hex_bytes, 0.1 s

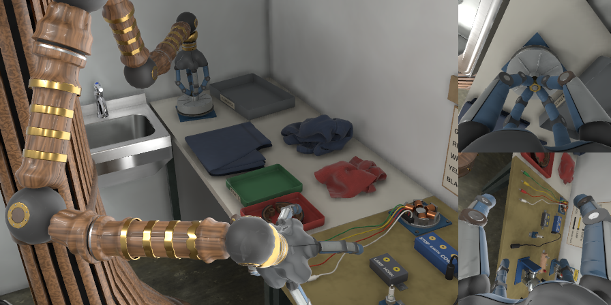R 116 757 884, 40 68 61, 91 -37 -18, 195, tips 0 -110 179, 109 0 179, 0 109 179, -109 0 179. L -192 867 2079, 0 100 -1, -26 1 97, 19, tips 0 20 177, 18 1 176, -2 -19 176, -19 -1 176. Base. Camera 962, -3 49 87, 100 5 0

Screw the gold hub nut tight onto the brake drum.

80080080080080080000080080080080080080080080080080080080080080080081280F81EFB3800800800800800800800800800800800800800800800
